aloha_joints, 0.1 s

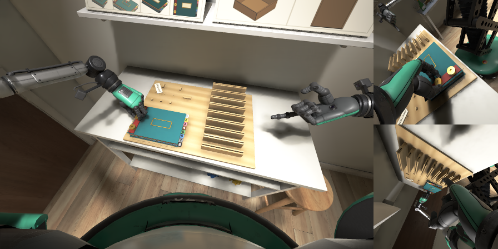R joints -11 52 25 103 -57 87 -65, 402 -306 238, 32 91 27, -7 31 -95, 56, tips 17 21 106, 26 143 97, 6 40 64, -10 38 59, -21 38 54. L joints 83 56 -99 84 125 -70 -94, 449 224 66, 0 0 -100, 35 94 0, 14, tips 17 -32 124, 24 -62 126, 5 -60 125, -10 -43 56, -22 -42 51. Torso joints 302. Base. Head 1 52. Camera 104 2 525, 55 1 -83, 2 -100 0
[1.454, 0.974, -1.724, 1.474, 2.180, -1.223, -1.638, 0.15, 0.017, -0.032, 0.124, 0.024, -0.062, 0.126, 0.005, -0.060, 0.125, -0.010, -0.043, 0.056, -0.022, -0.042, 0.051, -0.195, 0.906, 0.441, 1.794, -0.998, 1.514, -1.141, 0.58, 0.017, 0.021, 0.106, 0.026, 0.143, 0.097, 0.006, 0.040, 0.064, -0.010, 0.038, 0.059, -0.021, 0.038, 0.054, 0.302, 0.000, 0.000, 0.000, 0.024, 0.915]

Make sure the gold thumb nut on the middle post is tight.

[1.456, 0.977, -1.725, 1.481, 2.178, -1.226, -1.638, 0.15, 0.017, -0.031, 0.124, 0.024, -0.063, 0.126, 0.005, -0.061, 0.125, -0.010, -0.043, 0.056, -0.021, -0.041, 0.052, -0.198, 0.905, 0.444, 1.796, -0.998, 1.514, -1.141, 0.58, 0.017, 0.021, 0.106, 0.026, 0.143, 0.097, 0.005, 0.040, 0.065, -0.010, 0.038, 0.060, -0.020, 0.037, 0.054, 0.302, 0.000, 0.000, 0.000, 0.025, 0.914]
